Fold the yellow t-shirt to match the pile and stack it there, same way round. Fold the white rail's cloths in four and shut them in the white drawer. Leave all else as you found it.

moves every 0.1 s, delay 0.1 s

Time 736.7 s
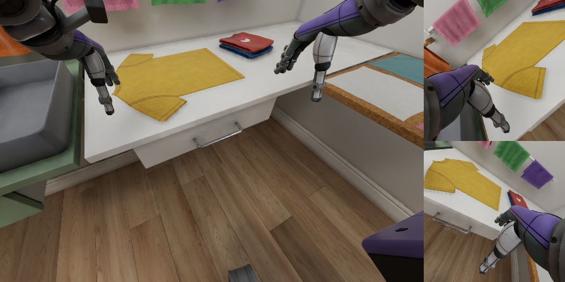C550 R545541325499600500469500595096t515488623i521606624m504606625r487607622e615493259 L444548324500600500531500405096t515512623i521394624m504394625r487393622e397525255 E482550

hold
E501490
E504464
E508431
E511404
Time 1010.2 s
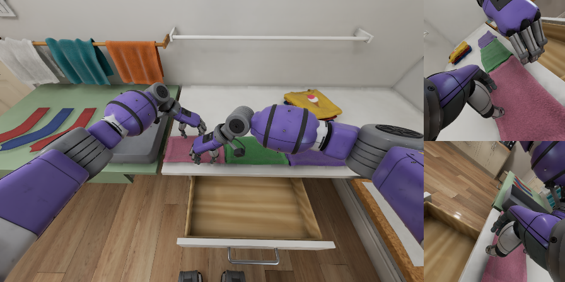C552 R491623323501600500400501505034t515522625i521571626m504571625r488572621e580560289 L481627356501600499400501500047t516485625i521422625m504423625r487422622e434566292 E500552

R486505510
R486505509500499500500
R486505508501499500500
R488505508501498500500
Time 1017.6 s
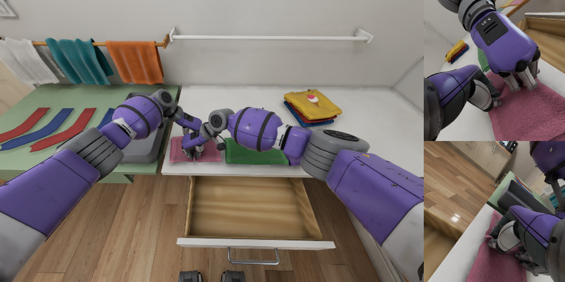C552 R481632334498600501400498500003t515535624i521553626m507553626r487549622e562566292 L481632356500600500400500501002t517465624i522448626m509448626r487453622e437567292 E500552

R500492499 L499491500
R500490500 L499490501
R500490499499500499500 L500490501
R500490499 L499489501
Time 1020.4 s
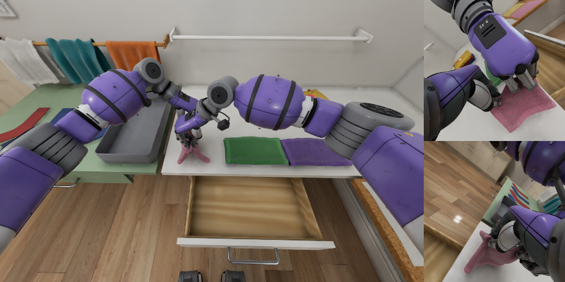C552 R481604327500600499400500500003t515535624i521553626m507553626r487549622e571553296 L482603349499600501400499501002t517465624i522448626m509448626r487453622e421561290 E500552

hold
hold
hold
hold
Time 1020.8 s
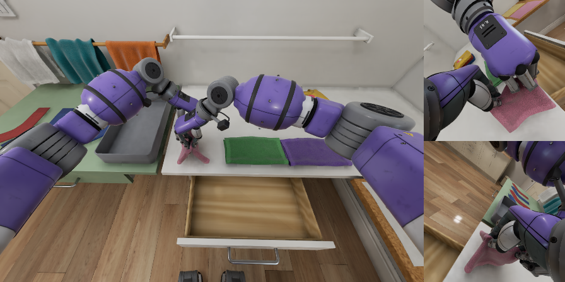C552 R481604327500600499400500500003t515535624i521553626m507553626r487549622e571553296 L482604349499600500400499501002t517465624i522448626m509448626r487453622e421561289 E500552

hold
hold
hold
hold
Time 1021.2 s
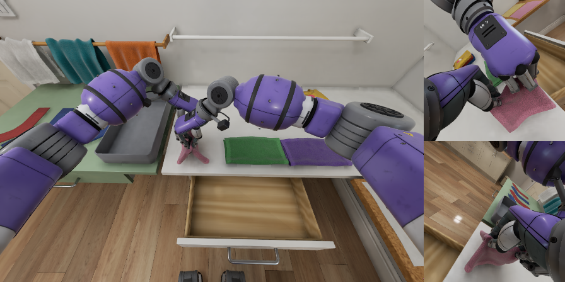C552 R481604327500600499400500500003t515535624i521553626m507553626r487549622e571553296 L482604349499600500400499501002t517465624i522448626m509448626r487453622e421561289 E500552

hold
hold
hold
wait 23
R498500495 L498500496
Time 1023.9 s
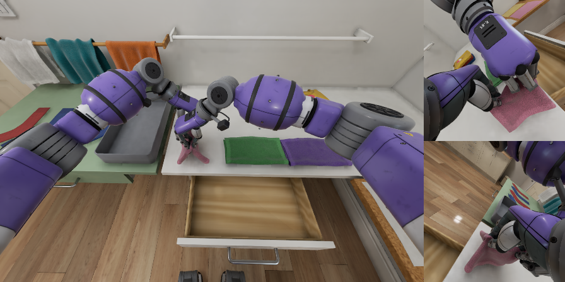C552 R481604327500600499400500500003t515535624i521553626m507553626r487549622e571553296 L482604349499600500400499501002t517465624i522448626m509448626r487453622e421561289 E500552

R497499490 L496500491
R496499487 L495500487
R495500486 L495500487
R494500485 L494500486
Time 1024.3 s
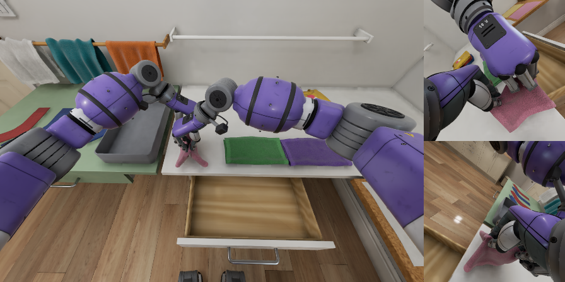C552 R479604322500600499400500500003t515535624i521553626m507553626r487549622e572554296 L480604344499600501400499501002t517465624i522448626m509448626r487453622e417563286 E500552

R494500484 L493500484499500499500
R493500483 L492500483
R492500482e500498500 L492500482
R492499480501500500500 L492500481
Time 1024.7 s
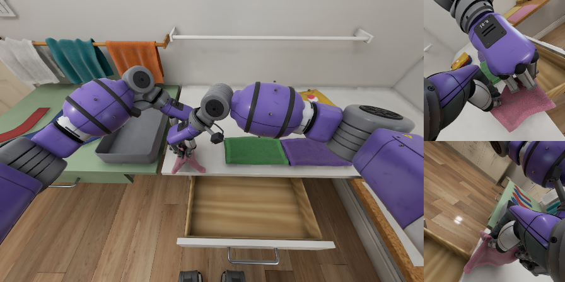C552 R477604315500600499400500500003t515535624i521553626m507553626r487549622e571554295 L477604337500600500400500501002t517465624i522448626m509448626r487453622e411564282 E500552

R491499479 L491500479
R491501478 L491501478
R490500478 L490500478
R490500477 L490501477
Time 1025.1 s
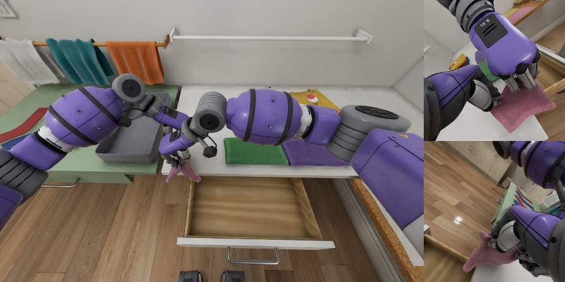C552 R472604305500600500400500500003t515535624i521553626m507553626r487548622e570555295 L472604327500600500400500501002t517465624i522448626m509448626r487453622e404565275 E500552

R489500475 L489501475
R488502474 L488502474
R487503474 L487503474
R487503474 L488503475
